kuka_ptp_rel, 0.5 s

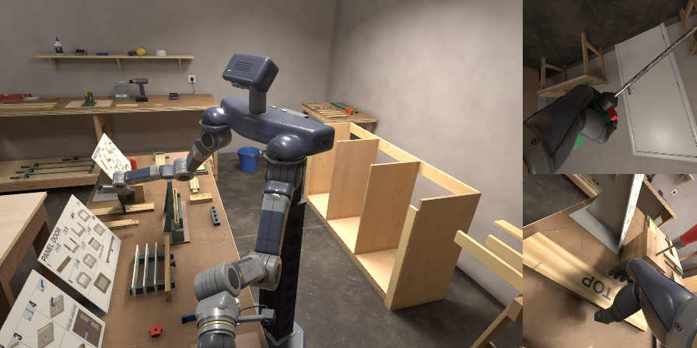R joints 69 48 -56 41 1 -71 87, 365 -690 35, 0 0 -100, -36 -93 0, 79, tips 15 0 125, 21 94 125, 4 94 126, -13 94 122, -27 92 108. L joints 38 54 -5 66 -30 -50 -125, 572 699 457, 25 90 36, -50 -20 84, 0, tips 17 -36 119, 21 -50 123, 5 -43 120, -12 -45 120, -28 -58 109. Torso joints 664. Base. Camera 697 890 924, -56 -72 -42, -80 60 3

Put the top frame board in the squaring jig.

R: PTP_REL {A1 -1.68, A2 -0.11, A3 0.33, A4 -4.17, A5 -0.31, A6 3.22, A7 1.18}
R: GRIP(79.2)
L: SET_thumb({thumb_x -1.4, thumb_y 0.1, thumb_z 0.1})
L: SET_ring({ring_x 1.0, ring_y 0.7, ring_z -0.8})
L: SET_little({little_x -0.3, little_y 1.3, little_z 0.3})
